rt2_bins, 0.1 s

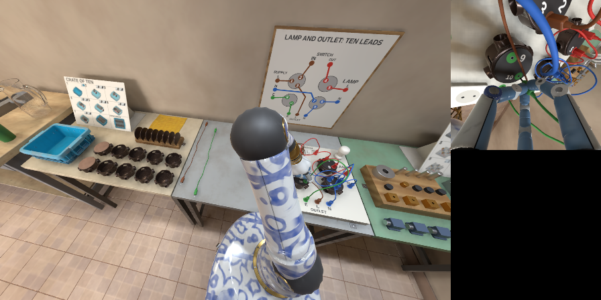R 406 -129 109, -1 -63 -78, 0 -78 63, 3, tips 0 -5 143, 11 4 145, -11 4 145. Base. Head 12 52. Camera 14 166 716, 61 12 -78, 20 -98 0

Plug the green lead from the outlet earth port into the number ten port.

0 128 128 126 128 128 128 225 128 128 128 128 128 128 128 128 128 128 128 128 128 128
